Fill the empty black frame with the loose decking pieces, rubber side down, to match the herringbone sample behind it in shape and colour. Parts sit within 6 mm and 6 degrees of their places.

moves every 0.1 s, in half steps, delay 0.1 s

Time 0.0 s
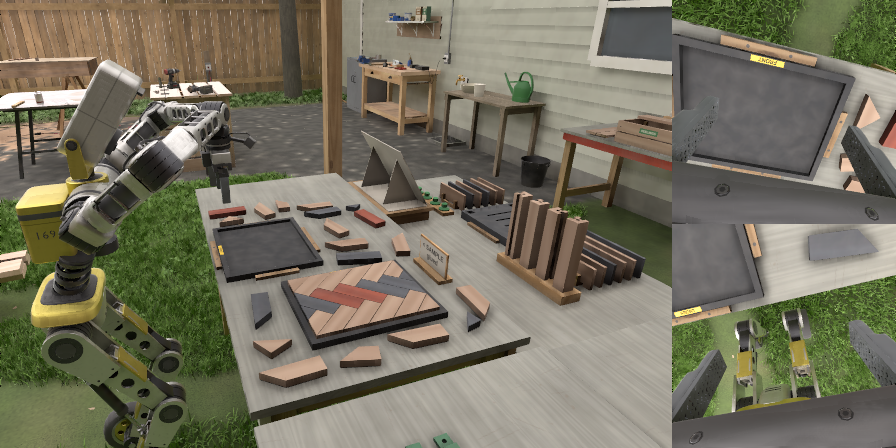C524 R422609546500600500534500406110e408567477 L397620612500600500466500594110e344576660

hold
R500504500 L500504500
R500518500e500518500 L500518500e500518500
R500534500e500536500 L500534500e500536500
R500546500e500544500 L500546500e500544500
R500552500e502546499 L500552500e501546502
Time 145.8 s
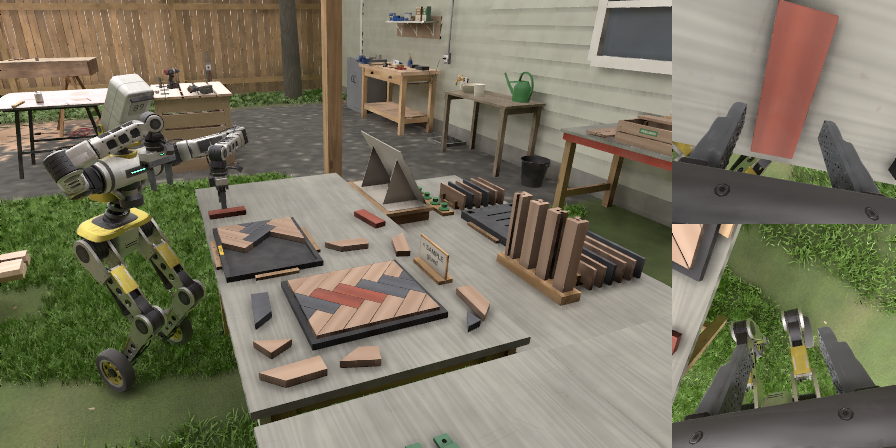C524 R351629621500600501454500411059e297598580 L382674691499600500536500407065e388620763

L498518501
L496534499
L496534501
L498528501
L500516500
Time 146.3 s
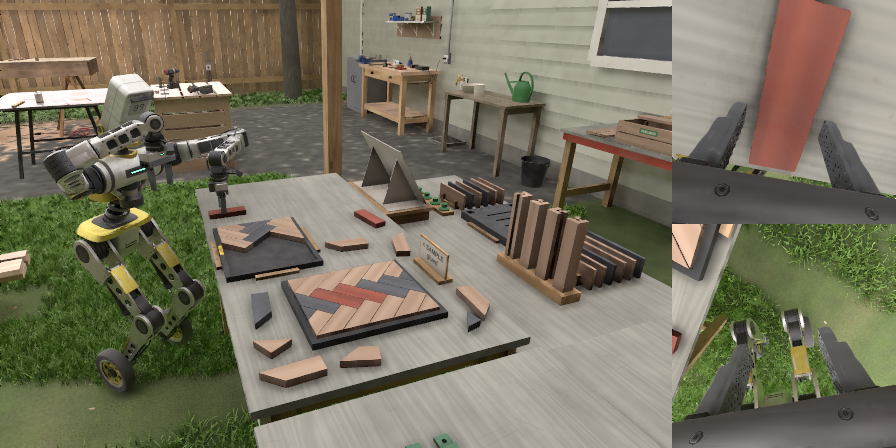C524 R351629621500600501454500411059e297598581 L382680691499600500536500407065e389623763

L500506500499500498460
L500500500499500498460
L500500500500500500460
L500500500500500500490
L500496500500500500490
L500478500500500500490
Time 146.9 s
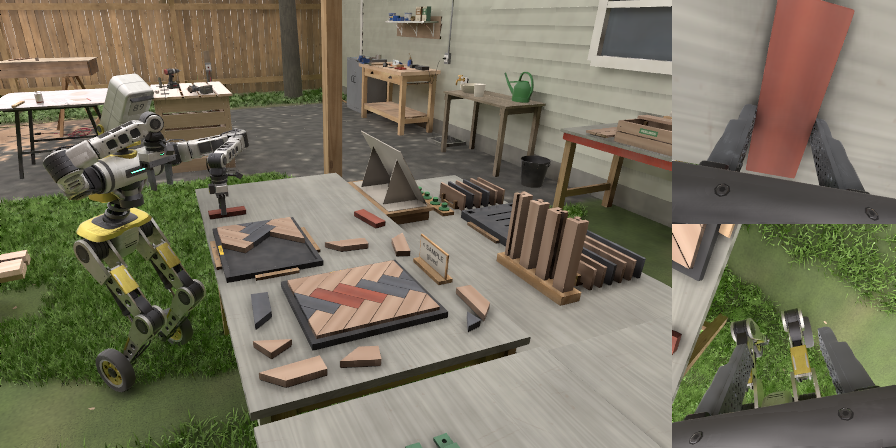C524 R351629621500600501454500411059e297598581 L382681691500600500536500407049e389623763

L503456497500498500500
L516448489501490502500
L531452477501478504500
L556464462502462506500
L577476448504448505500
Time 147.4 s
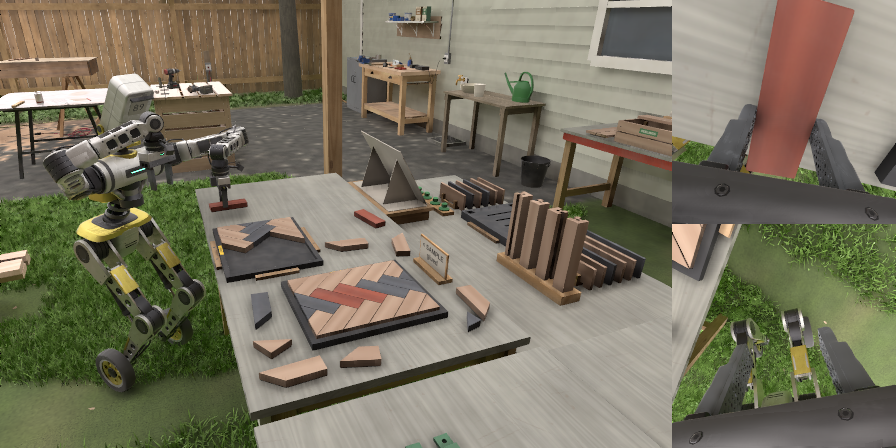C524 R351629621500600501454500411059e297598581 L387670687498600500547501412049e390619758

L587490441504442505500e514488430
L587498439506440507500e511490420
L589500438505440505500
L587502441505442505500
L580504445505446505500
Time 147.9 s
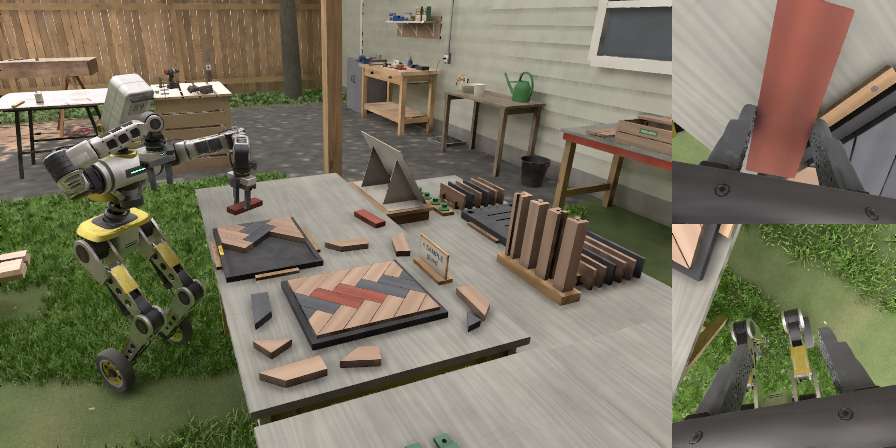C524 R351629621500600501454500411059e297598581 L410668671490599502586510450049e392618735

L568508454507454502500
L547510468504468501500
L528508480502480501500
L514506492502490499500
hold
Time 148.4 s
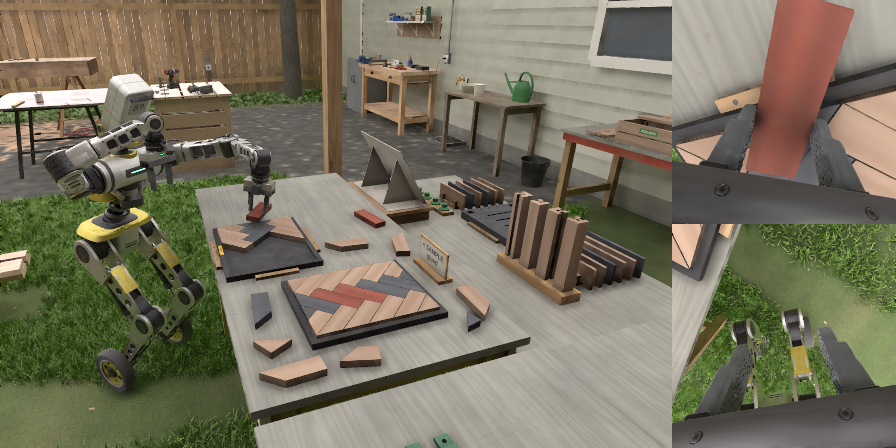C524 R351629621500600501454500411059e297598581 L424670661485599502597515481049e390620719

hold
hold
B501500499
B509500489
B522499472
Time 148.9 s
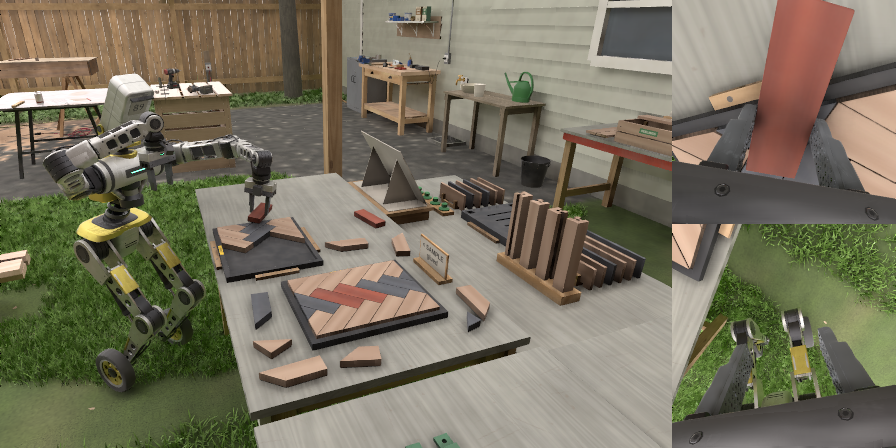C524 R351629620500600500453500412059e297598580 L425670659487599502597514480049e392620717

L501502496 B535499455
R501502496 L500502494 B543498445
B545498442
L499498498 B540498448
B530499460
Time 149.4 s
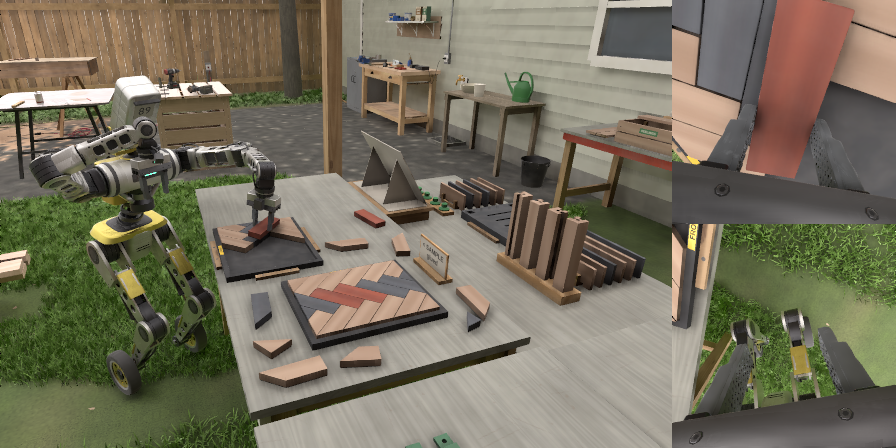C524 R354629595500600501436500423059e292598567 L433670619487599505591514461049e412620683

B517499477
L499496504
L502496506
L501498504
R502500499
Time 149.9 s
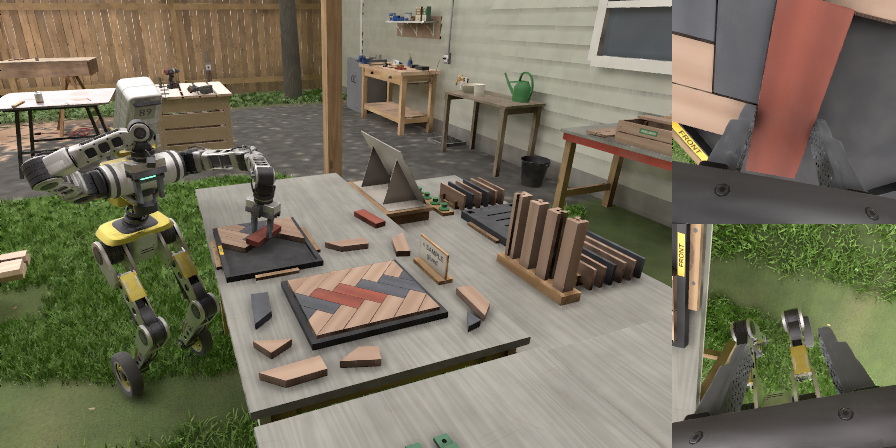C524 R353629591500600501433500426059e291598565 L434670612487599505590514458049e415620676

hold
hold
hold
L500504500
L500510500
L502524499500498500500
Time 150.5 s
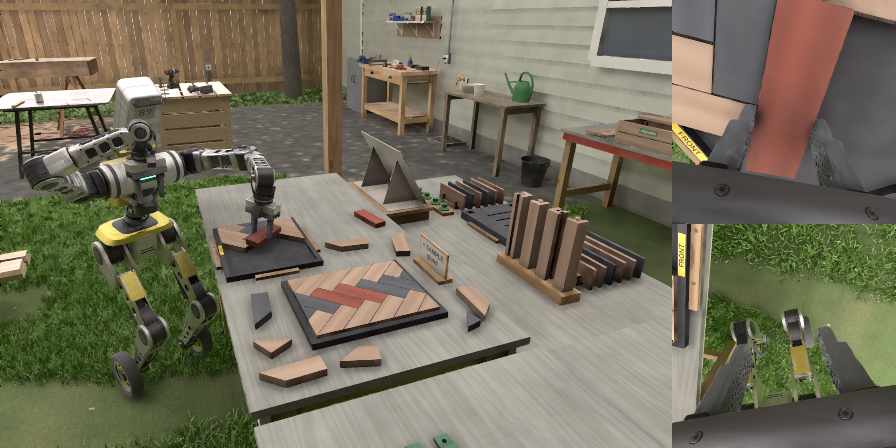C524 R354629591500600501433500426059e291598565 L434671612487599506590514458049e415621676

L501534502
L497532505
L493522506
L495510505
hold
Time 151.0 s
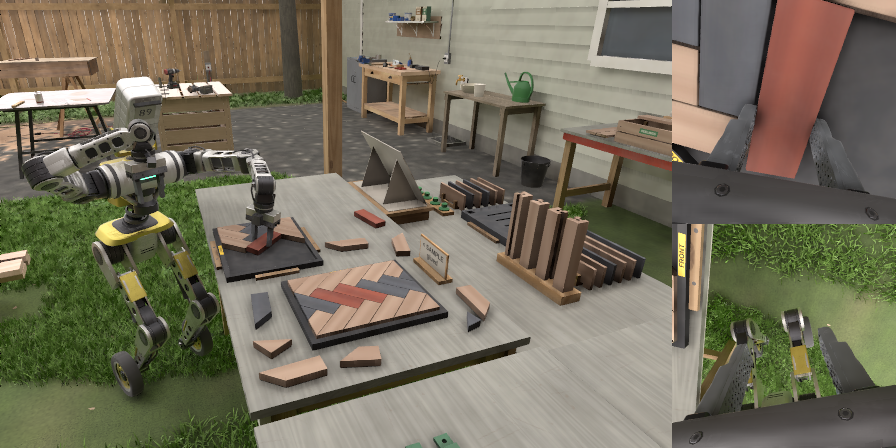C524 R354629591500600501433500426059e291598565 L433678613487599505590514458049e417624678

hold
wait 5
L498500501500500500510
L498500501500500500509
hold
hold
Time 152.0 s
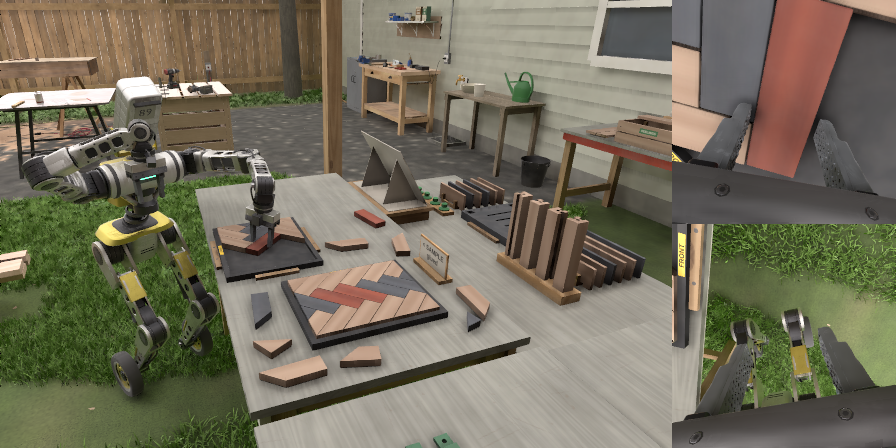C524 R354629591500600501433500426059e291598565 L433678613487599505590514459058e417624678

L501492502
L501478502
L510472508499502498508
L529478521499508496500
L558486544496514493500
L589492569493520489500
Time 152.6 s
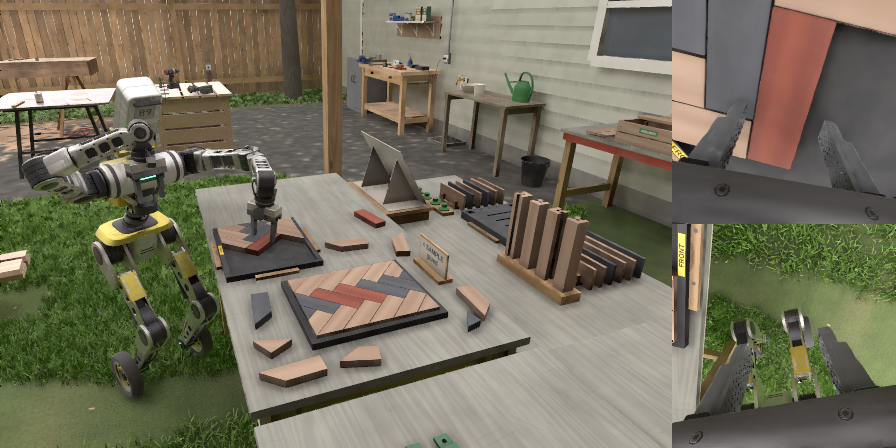C524 R354629591500600501433500426059e291598565 L438673616490599505588512455066e419621682

L600496578493524489500
L595502573495522489500
L576506556495516491500
L548508539496512495500
L526506520499506496500
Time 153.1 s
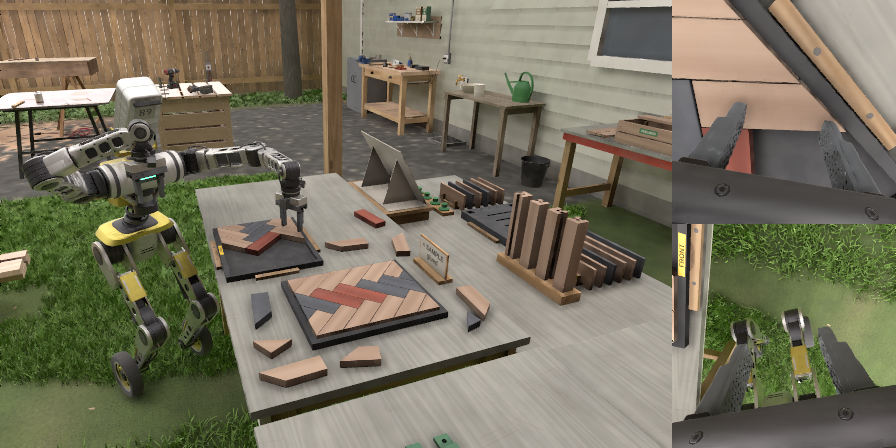C524 R354629591500600501433500426059e291598565 L461673634499600500579501439066e423622695

hold
hold
hold
hold
B502500497
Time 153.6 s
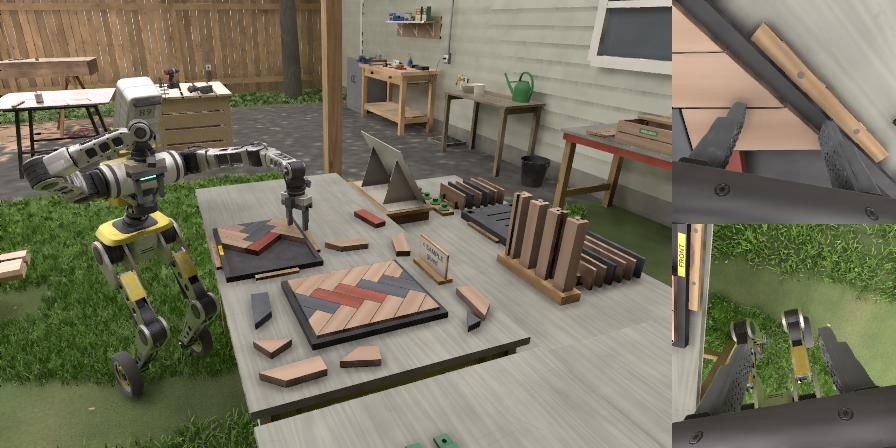C524 R354629591500600501433500426059e291598565 L464674636500600500578500437066e423622695

B510500486
L500500500 B521499472
R501502496 L501502496 B532499457
L501502496500502500500 B540498446
L499500496 B547497437
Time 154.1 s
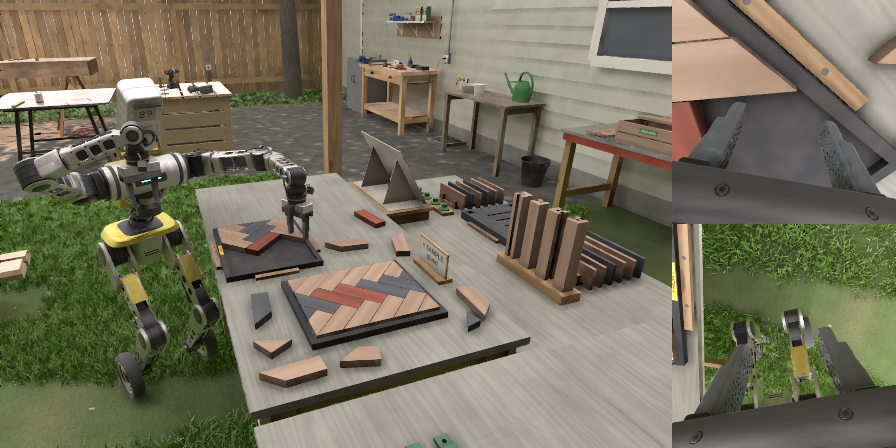C524 R351629576500600501424500435059e286598558 L466674607500600500569500428066e433622671

B551497432
B552497430
R498500501 L500500500 B550497431
B547497436
B541497444
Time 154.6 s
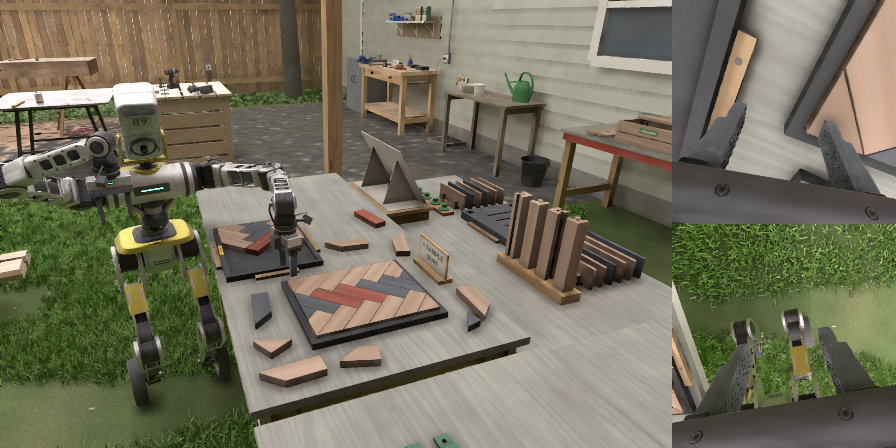C524 R341629546500600501410500456059e273598546 L460674546500600500548500412066e445622616

B533498454
B524499467
R501498502 L501498504 B513500482
R502498501 L503500503 B506500495
L503498503 B509500501
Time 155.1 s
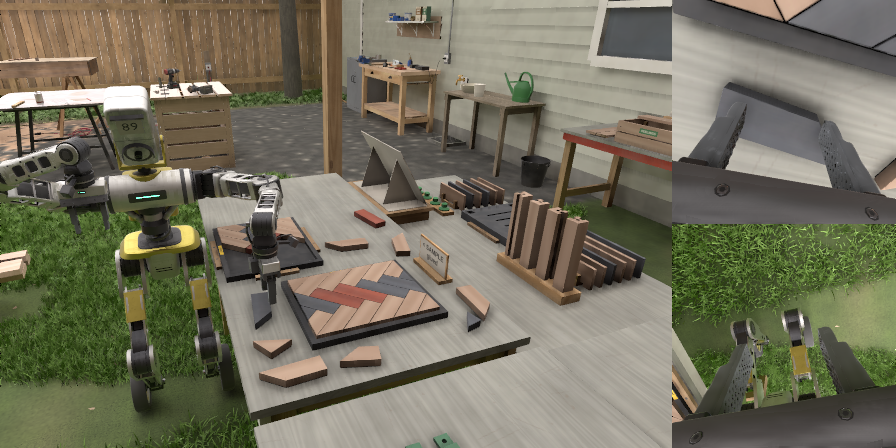C524 R335629534500600501406500466059e267598542 L453674522500600500538500408066e445622593

B521500501
B534500500
B545500500
L500502500 B553500500
B558500501
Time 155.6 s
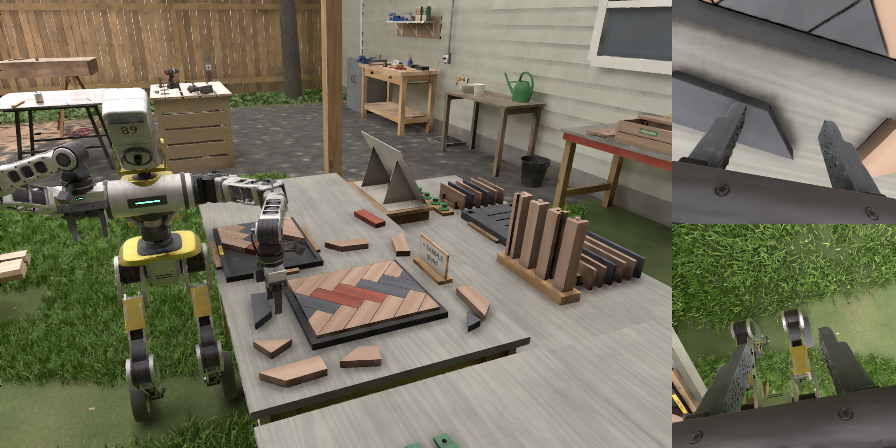C524 R341629516500600501406500466059e274598523 L460674504500600500538500408066e452622575

B562500501
B563500500
B562500500
B558501501
B552501501
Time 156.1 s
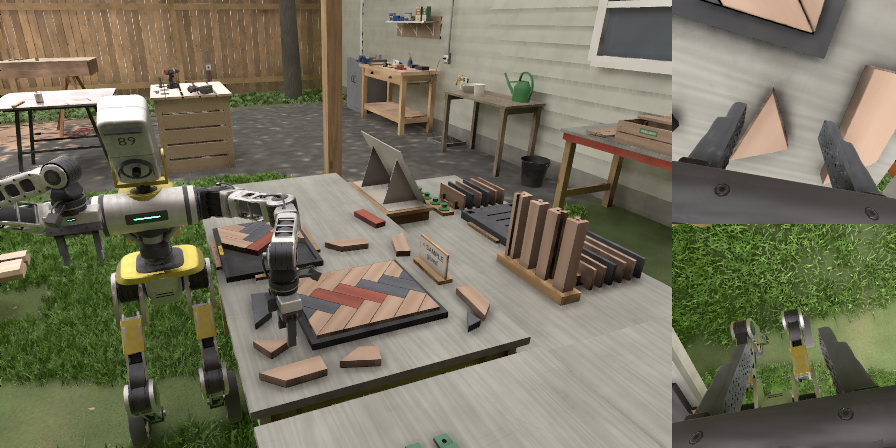C524 R353629484500600501406500466059e286598491 L472674472500600500539500408066e464622544

R501500502 B544500500
B535499500
B524500500
B512500500
hold
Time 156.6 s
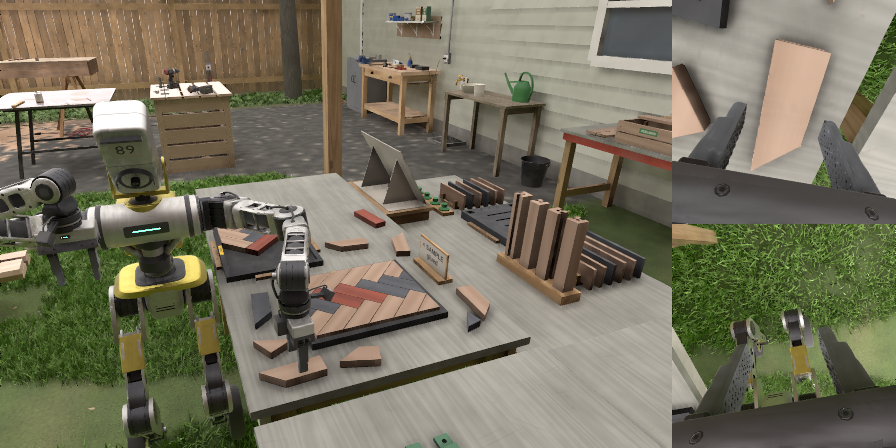C524 R360629468500600501406500466059e292598474 L478674456500600500539500408066e470622528

hold
hold
L502500499500498500500
hold
hold
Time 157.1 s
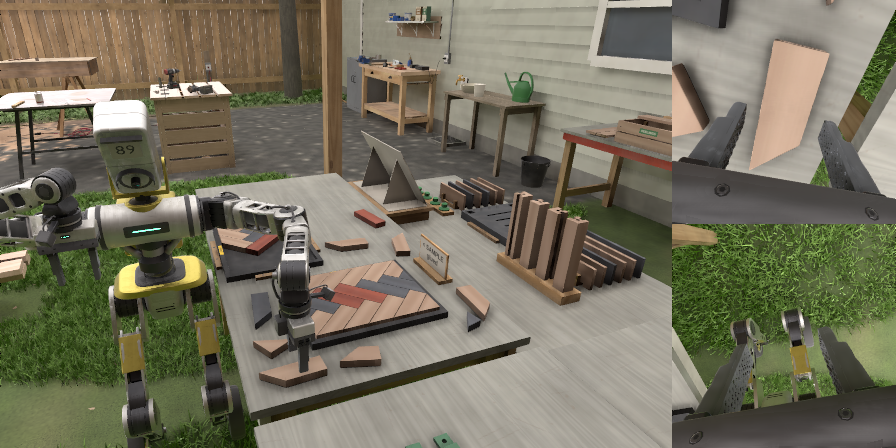C524 R359629468500600501406500466059e292598475 L477674456500600500539500408066e470622528

L500502500
L502516499
L504532499
L504536499
L502528499
L501516502
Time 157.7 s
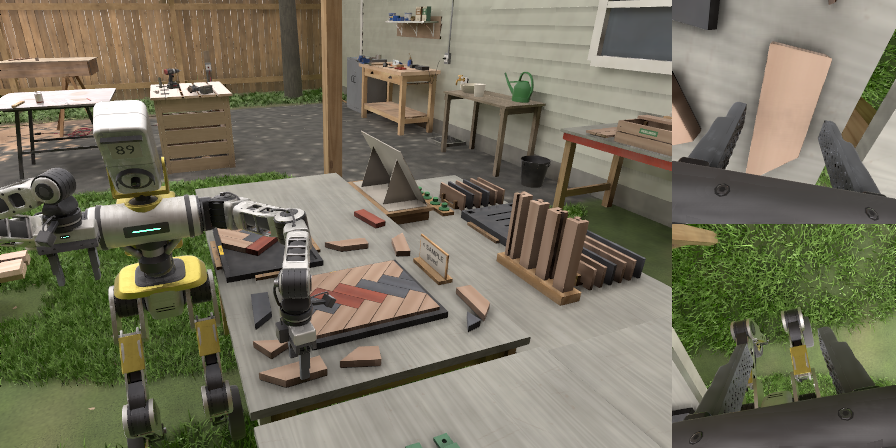C524 R359629468500600501406500466059e292598475 L478680456500600500539500408066e470625528

L500506500500500500460
L500500500500500500460
L500500500500500500460
L500500500500500500490
L500496500500500500490
L500476500500500500490
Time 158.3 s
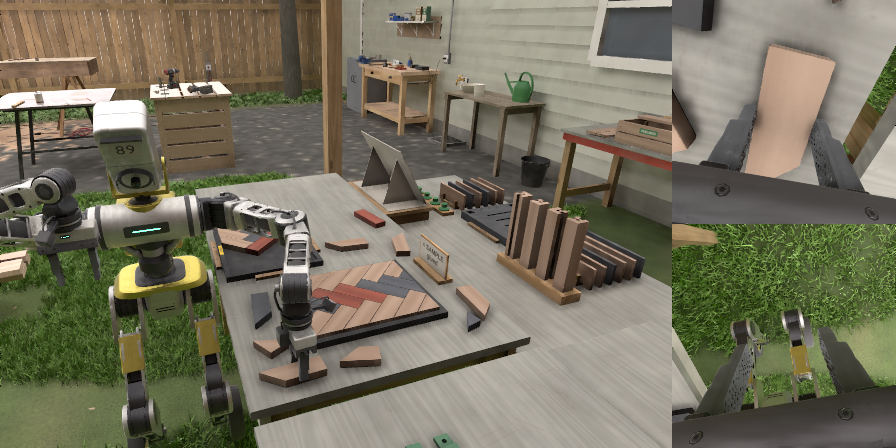C524 R359629468500600501406500466059e292598475 L478681456500600500539500408048e470625528

L499456502500502500500
L488446518500508500500
L480448539502514499500
L465462568506526498500
L450476590506536498500
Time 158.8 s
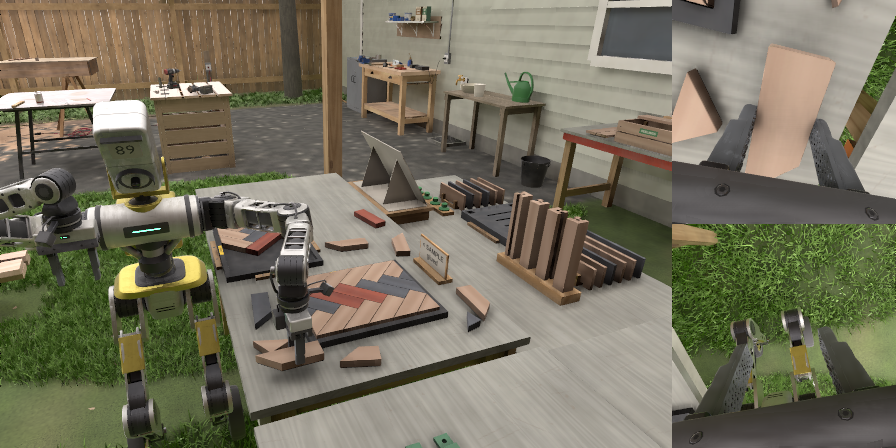C524 R359629468500600501406500466059e292598475 L475670462501600501532500405048e475620536

L445488602506540500500
L444496607508540500500
L442500607511540501500
L442498607511540501500e522502564
L442500605509540502500e516500560
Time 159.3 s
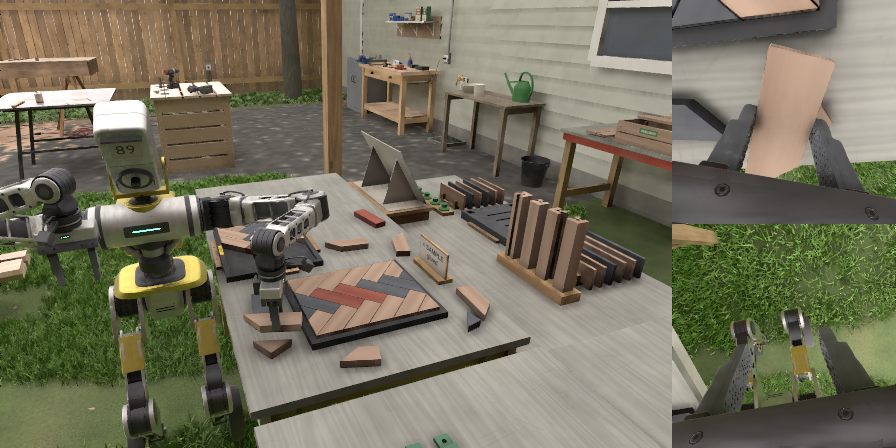C524 R359629468500600501406500466059e292598475 L460668490504600506494506400048e485620556

L444502605509540502500e513502555
L449506595509536502500
L456508581509532502500
L468510558507522502500
L480510534505514503500
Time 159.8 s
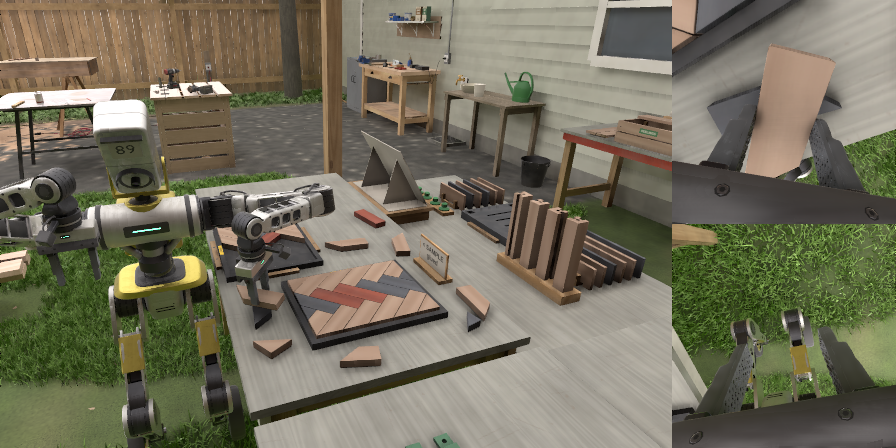C524 R359629468500600501406500466059e292598475 L447669516506599511462513409048e487621567

L490506515
hold
hold
hold
B497500500
B489500500
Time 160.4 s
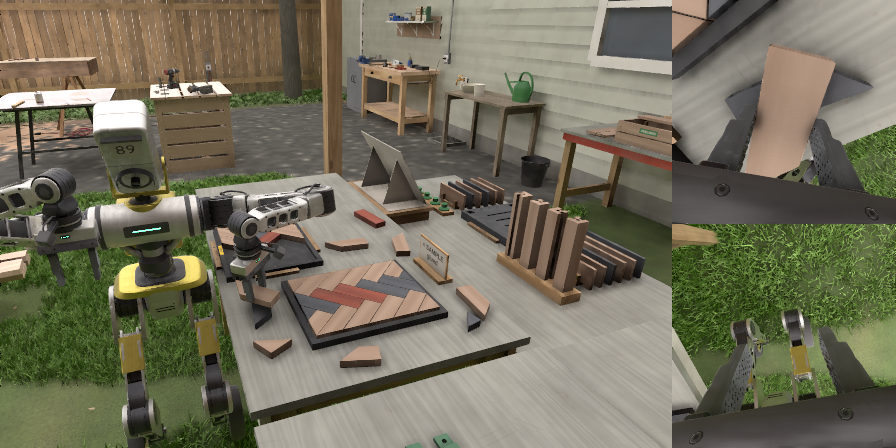C524 R359629468500600501406500466059e291598475 L445670519506599512458514410048e487622568

B478500500
B468500500
B458500500
B450500501
B443500501
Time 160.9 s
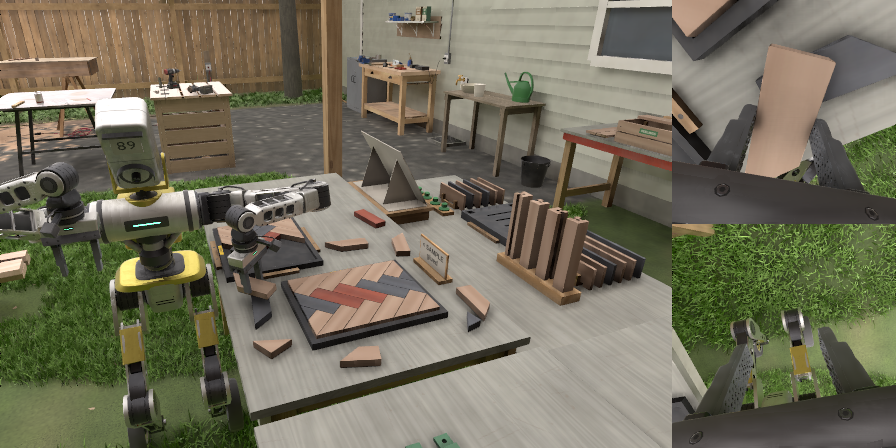C524 R354629483500600501406500466059e285598493 L439670534506599513458514410048e481622586

B439500500
B436500500
B435500500
B436500500
B440500501
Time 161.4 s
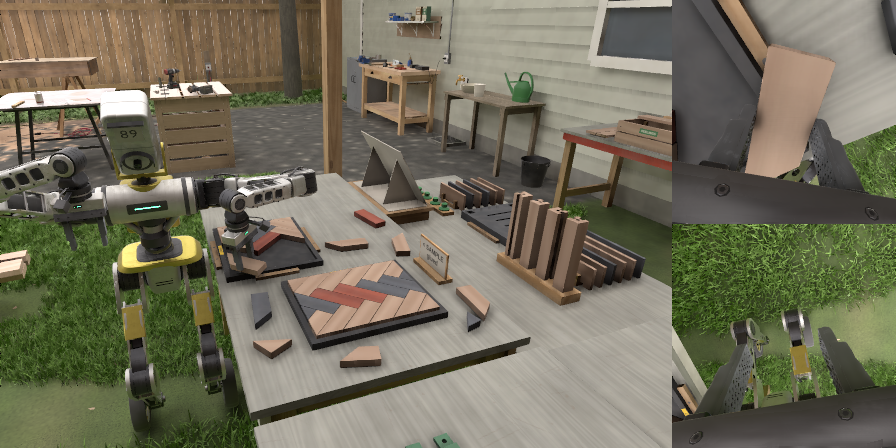C524 R342629516500600501406500466059e273598526 L427670567506599512458514410048e468622619

B445500501
B452500500
B460500500
B470500500
B481500500
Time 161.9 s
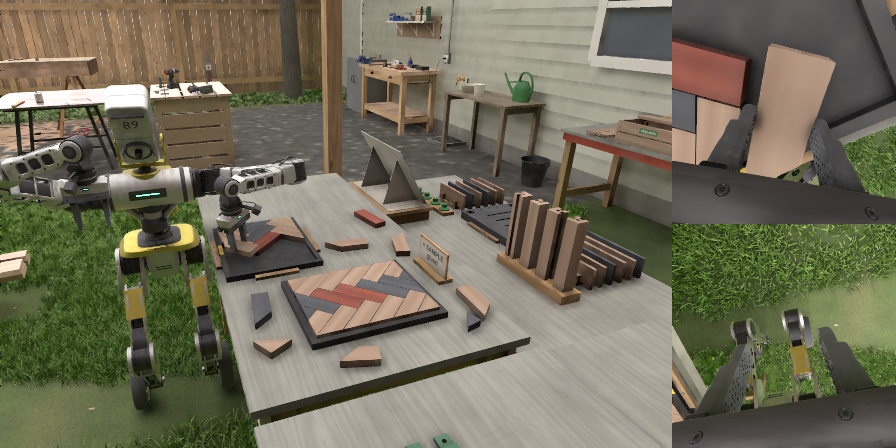C524 R333629542500600501406500465059e264598550 L418670593506599512458513410048e460622643

B491500500
hold
hold
hold
hold
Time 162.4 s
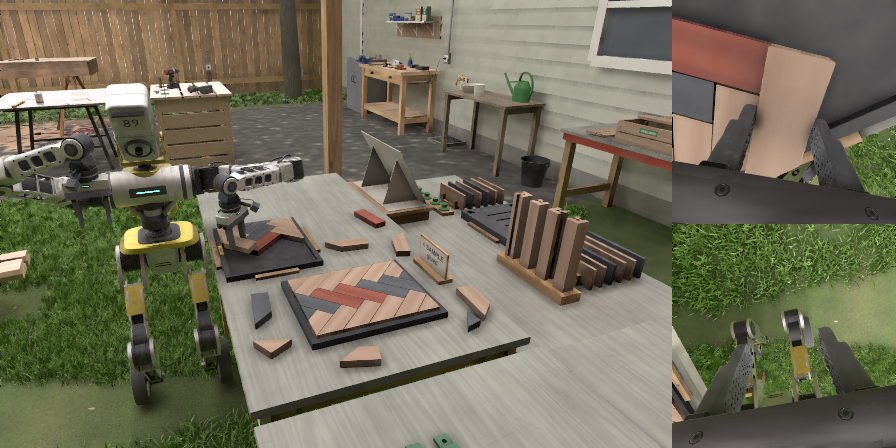C524 R332629545500600501406500465059e264598552 L417670596506599512458514410048e459622645

L499504498
L499512498
L499524498
L500534500
L498532507
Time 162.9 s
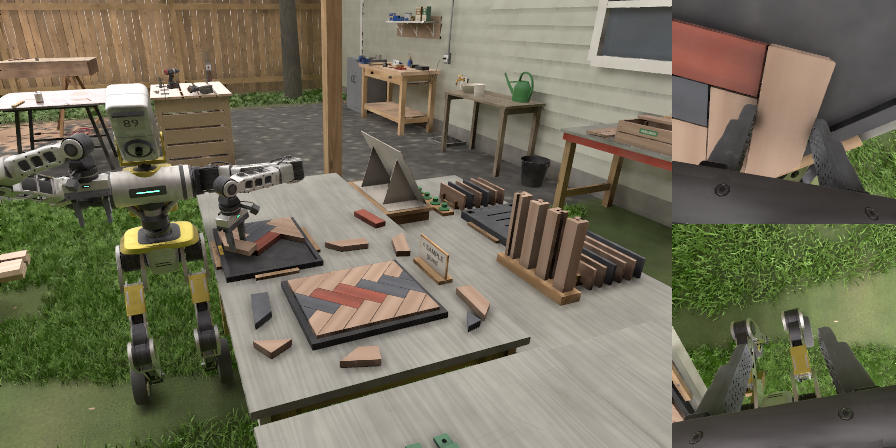C524 R332629545500600501406500465059e264598552 L417674596506599512458514410048e459623645

L495522512
L496510507
hold
hold
hold
hold
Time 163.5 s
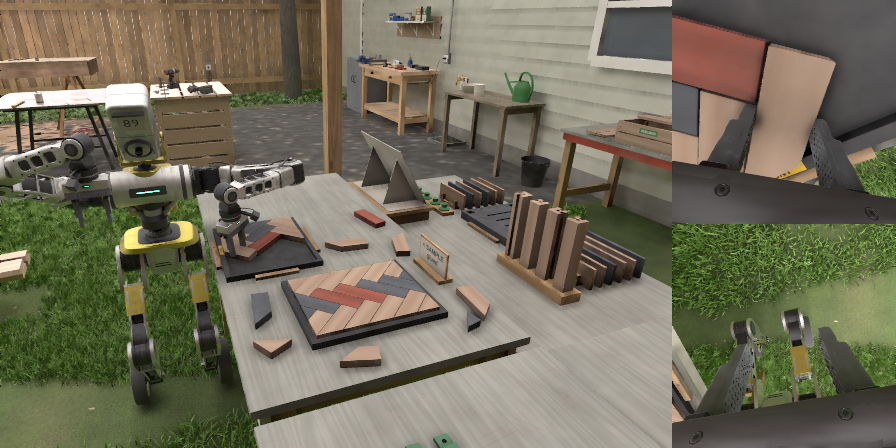C524 R332629545500600501406500465059e264598552 L416678597506599512458514410048e460625646

L500500500
L499500498
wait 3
L500500500500500500510
L500500500500500500509
hold
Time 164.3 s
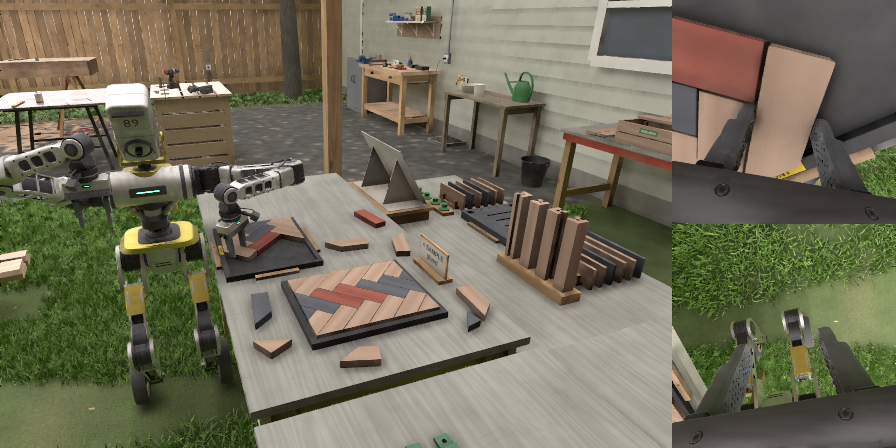C524 R332629545500600501406500465059e264598552 L416678597506599512458514410058e460625645

hold
L500492500
L500478500
L508470508500496500508
L523468523499486498500
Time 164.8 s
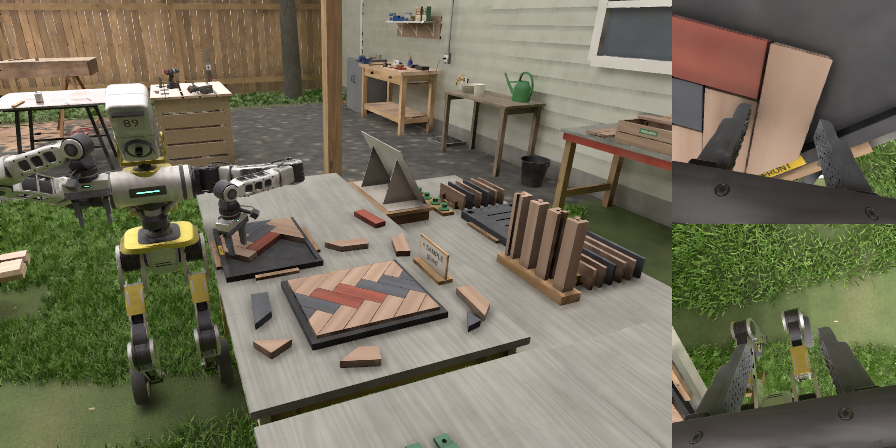C524 R331629545500600501406500465059e264598552 L417674598506599512459514410057e460624647

L546474545497474497500
L571482570495462497500
L585492584495452497500
L589498590495450495500
L589500590496450495500
